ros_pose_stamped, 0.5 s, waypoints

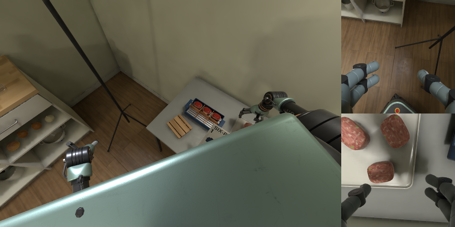R 278 -619 105, 1 1 -100, 78 63 1, 85, tips 0 -52 145, 12 51 147, -12 50 147. L 399 327 169, 41 29 -87, 58 -82 0, 59, tips 0 39 145, 12 -37 147, -12 -38 147. Base. Camera 111 -24 877, 43 -16 -89, -35 -94 0
right_pose: {position: {x: 0.2778, y: -0.6188, z: 0.1050}, orientation: {x: 0.430, y: 0.903, z: 0.006, w: 0.003}}
right_gripper: {position: 0.0851}
right_thumb: {thumb_x: 0.0000, thumb_y: -0.0517, thumb_z: 0.1453}
right_index: {index_x: 0.0115, index_y: 0.0506, index_z: 0.1466}
right_middle: {middle_x: -0.0115, middle_y: 0.0505, middle_z: 0.1467}
left_pose: {position: {x: 0.3995, y: 0.3266, z: 0.1692}, orientation: {x: -0.921, y: -0.292, z: -0.246, w: 0.079}}
left_gripper: {position: 0.0595}
left_thumb: {thumb_x: 0.0000, thumb_y: 0.0390, thumb_z: 0.1454}
left_index: {index_x: 0.0115, index_y: -0.0374, index_z: 0.1469}
left_middle: {middle_x: -0.0115, middle_y: -0.0377, middle_z: 0.1465}
base: {forward: 0.0000, left: 0.0000, turn_left: 0.000}

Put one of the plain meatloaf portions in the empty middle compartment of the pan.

right_pose: {position: {x: 0.2394, y: -0.6362, z: 0.0872}, orientation: {x: 0.364, y: 0.931, z: 0.006, w: 0.002}}
right_gripper: {position: 0.0855}
right_thumb: {thumb_x: 0.0000, thumb_y: -0.0519, thumb_z: 0.1453}
right_index: {index_x: 0.0115, index_y: 0.0509, index_z: 0.1466}
right_middle: {middle_x: -0.0115, middle_y: 0.0508, middle_z: 0.1467}
left_pose: {position: {x: 0.3993, y: 0.3264, z: 0.1693}, orientation: {x: -0.921, y: -0.292, z: -0.246, w: 0.079}}
left_thumb: {thumb_x: 0.0000, thumb_y: 0.0395, thumb_z: 0.1455}
left_index: {index_x: 0.0115, index_y: -0.0371, index_z: 0.1464}
left_middle: {middle_x: -0.0115, middle_y: -0.0374, middle_z: 0.1463}
base: {forward: 0.0001, left: 0.0000, turn_left: 0.000}
